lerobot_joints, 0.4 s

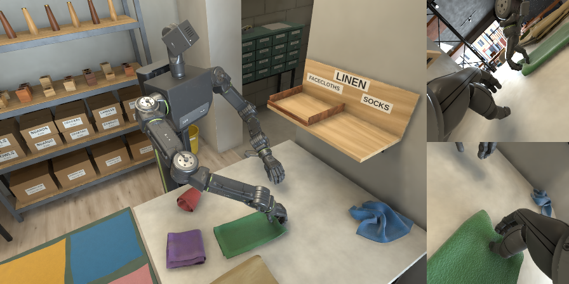R joints 68 19 -91 49 102 -45 -44, 619 -84 14, -4 -8 -100, 44 89 -9, 16, tips 13 27 103, 18 54 105, 3 57 104, -11 54 102, -23 56 92. L joints 18 35 -46 108 3 -35 37, 523 71 58, 42 -22 -88, -78 41 -47, 40, tips 12 -13 105, 18 -65 105, 3 -66 105, -11 -66 102, -23 -68 92. Torso joints 717. Base. Camera 921 -705 907, -57 58 -58, 75 66 -8
{"right_j1.pos": 67.8, "right_j2.pos": 19.1, "right_j3.pos": -90.9, "right_j4.pos": 49.4, "right_j5.pos": 101.5, "right_j6.pos": -44.7, "right_j7.pos": -43.8, "right_grip.pos": 19, "right_thumb_x.pos": 12.9, "right_thumb_y.pos": 27.2, "right_thumb_z.pos": 102.9, "right_index_x.pos": 17.8, "right_index_y.pos": 54.1, "right_index_z.pos": 104.6, "right_middle_x.pos": 3.3, "right_middle_y.pos": 56.8, "right_middle_z.pos": 104.3, "right_ring_x.pos": -10.7, "right_ring_y.pos": 53.9, "right_ring_z.pos": 102.1, "right_little_x.pos": -23.0, "right_little_y.pos": 55.6, "right_little_z.pos": 92.2, "left_j1.pos": 17.7, "left_j2.pos": 34.5, "left_j3.pos": -46.2, "left_j4.pos": 108.1, "left_j5.pos": 3.2, "left_j6.pos": -35.0, "left_j7.pos": 37.3, "left_grip.pos": 49, "left_thumb_x.pos": 12.3, "left_thumb_y.pos": -13.2, "left_thumb_z.pos": 104.7, "left_index_x.pos": 18.1, "left_index_y.pos": -65.4, "left_index_z.pos": 105.4, "left_middle_x.pos": 3.1, "left_middle_y.pos": -65.6, "left_middle_z.pos": 105.2, "left_ring_x.pos": -10.8, "left_ring_y.pos": -65.6, "left_ring_z.pos": 102.3, "left_little_x.pos": -23.4, "left_little_y.pos": -67.8, "left_little_z.pos": 91.8, "t1.pos": 717.0, "forward.pos": 0.0, "left.pos": 0.0, "turn_left.pos": 0.0}

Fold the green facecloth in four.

{"right_j1.pos": 67.5, "right_j2.pos": 19.7, "right_j3.pos": -90.8, "right_j4.pos": 50.1, "right_j5.pos": 101.5, "right_j6.pos": -44.5, "right_j7.pos": -43.9, "right_grip.pos": 1, "right_thumb_x.pos": 13.0, "right_thumb_y.pos": 32.6, "right_thumb_z.pos": 101.9, "right_index_x.pos": 17.8, "right_index_y.pos": 50.7, "right_index_z.pos": 103.6, "right_middle_x.pos": 3.3, "right_middle_y.pos": 54.3, "right_middle_z.pos": 104.3, "right_ring_x.pos": -10.7, "right_ring_y.pos": 51.3, "right_ring_z.pos": 102.1, "right_little_x.pos": -23.0, "right_little_y.pos": 52.9, "right_little_z.pos": 92.2, "left_j1.pos": 17.8, "left_j2.pos": 34.5, "left_j3.pos": -46.2, "left_j4.pos": 108.1, "left_j5.pos": 3.3, "left_j6.pos": -35.0, "left_j7.pos": 37.3, "left_grip.pos": 50, "left_thumb_x.pos": 12.4, "left_thumb_y.pos": -13.3, "left_thumb_z.pos": 104.7, "left_index_x.pos": 18.0, "left_index_y.pos": -64.8, "left_index_z.pos": 105.4, "left_middle_x.pos": 3.1, "left_middle_y.pos": -65.7, "left_middle_z.pos": 105.2, "left_ring_x.pos": -10.8, "left_ring_y.pos": -65.8, "left_ring_z.pos": 102.3, "left_little_x.pos": -23.4, "left_little_y.pos": -67.2, "left_little_z.pos": 91.7, "t1.pos": 716.8, "forward.pos": 0.0, "left.pos": 0.0, "turn_left.pos": 0.0}
